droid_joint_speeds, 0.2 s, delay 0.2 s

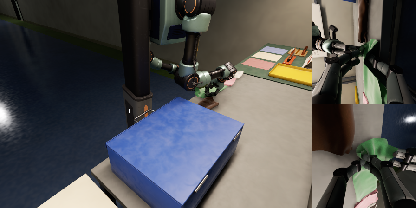R joints -7 -4 99 25 -92 -104, 374 -107 854, -1 48 -88, -25 85 47, 0, tips 0 -5 146, 12 4 148, -12 5 148. L joints -8 -5 74 73 -78 -112, 353 -25 863, 8 -96 -26, -2 26 -97, 18, tips 0 18 145, 12 -17 146, -12 -17 146. Torso joints 850. Base. Camera -511 -845 1458, 45 72 -54, 85 -53 0

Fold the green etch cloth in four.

[0.00, 0.00, 0.00, 0.00, 0.00, 0.00, 1.00, 0.000, 0.000, 0.000, 0.000, 0.000, 0.000, 0.000, 0.000, 0.000, 0.01, -0.01, -0.01, -0.01, 0.00, 0.00, 0.86, 0.000, 0.000, 0.000, 0.000, 0.000, 0.000, 0.000, 0.000, 0.000, 0.000, 0.000, 0.000, 0.00]
